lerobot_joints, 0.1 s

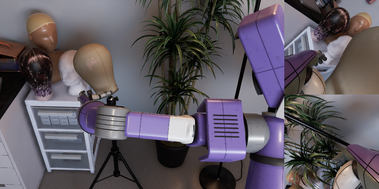R joints 76 51 -5 142 -101 65 -60, 439 -73 1058, 5 100 -6, 94 -7 -33, 96, tips 15 -12 123, 21 106 124, 4 106 125, -13 107 122. L joints 72 108 -74 89 -105 -22 -51, 490 626 863, 89 -43 -13, -37 -87 33, 96, tips 15 32 110, 21 -126 110, 4 -127 111, -12 -127 108. Torso joints 244. Camera -469 408 1574, 80 1 -60, 2 -100 1
{"right_j1.pos": 75.8, "right_j2.pos": 51.5, "right_j3.pos": -4.9, "right_j4.pos": 142.1, "right_j5.pos": -100.7, "right_j6.pos": 64.8, "right_j7.pos": -60.2, "right_grip.pos": 100, "right_thumb_x.pos": 14.9, "right_thumb_y.pos": -12.0, "right_thumb_z.pos": 123.1, "right_index_x.pos": 21.1, "right_index_y.pos": 105.6, "right_index_z.pos": 124.2, "right_middle_x.pos": 3.9, "right_middle_y.pos": 106.3, "right_middle_z.pos": 125.3, "right_ring_x.pos": -12.6, "right_ring_y.pos": 106.7, "right_ring_z.pos": 121.6, "left_j1.pos": 72.0, "left_j2.pos": 107.7, "left_j3.pos": -74.2, "left_j4.pos": 88.7, "left_j5.pos": -104.5, "left_j6.pos": -21.6, "left_j7.pos": -51.1, "left_grip.pos": 100, "left_thumb_x.pos": 15.2, "left_thumb_y.pos": 31.7, "left_thumb_z.pos": 110.0, "left_index_x.pos": 20.7, "left_index_y.pos": -126.3, "left_index_z.pos": 110.2, "left_middle_x.pos": 4.1, "left_middle_y.pos": -127.3, "left_middle_z.pos": 110.7, "left_ring_x.pos": -12.3, "left_ring_y.pos": -127.4, "left_ring_z.pos": 107.5, "t1.pos": 243.9}

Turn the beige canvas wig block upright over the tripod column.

{"right_j1.pos": 75.7, "right_j2.pos": 51.5, "right_j3.pos": -4.8, "right_j4.pos": 142.1, "right_j5.pos": -100.6, "right_j6.pos": 64.7, "right_j7.pos": -60.3, "right_grip.pos": 100, "right_thumb_x.pos": 14.9, "right_thumb_y.pos": -12.0, "right_thumb_z.pos": 123.1, "right_index_x.pos": 21.1, "right_index_y.pos": 105.6, "right_index_z.pos": 124.3, "right_middle_x.pos": 3.9, "right_middle_y.pos": 106.3, "right_middle_z.pos": 125.3, "right_ring_x.pos": -12.6, "right_ring_y.pos": 106.7, "right_ring_z.pos": 121.6, "left_j1.pos": 74.8, "left_j2.pos": 103.8, "left_j3.pos": -72.0, "left_j4.pos": 88.6, "left_j5.pos": -99.3, "left_j6.pos": -16.1, "left_j7.pos": -58.7, "left_grip.pos": 100, "left_thumb_x.pos": 15.2, "left_thumb_y.pos": 33.5, "left_thumb_z.pos": 109.4, "left_index_x.pos": 20.7, "left_index_y.pos": -125.9, "left_index_z.pos": 110.3, "left_middle_x.pos": 4.1, "left_middle_y.pos": -126.5, "left_middle_z.pos": 111.2, "left_ring_x.pos": -12.4, "left_ring_y.pos": -126.6, "left_ring_z.pos": 107.7, "t1.pos": 243.9}
